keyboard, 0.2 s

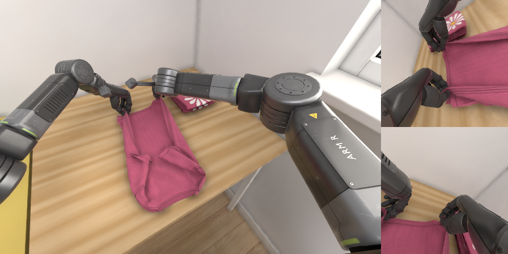R -125 418 557, -19 95 24, -18 -27 94, 0, tips 15 47 121, 22 56 125, 4 55 124, -13 50 122, -27 52 109. L -252 452 492, -5 100 -6, -60 -8 -79, 0, tips 17 -45 122, 22 -59 126, 5 -57 125, -12 -52 121, -27 -53 110. Base. Camera 479, 2 73 68, 100 -3 0

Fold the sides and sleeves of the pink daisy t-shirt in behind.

L> d1 f2
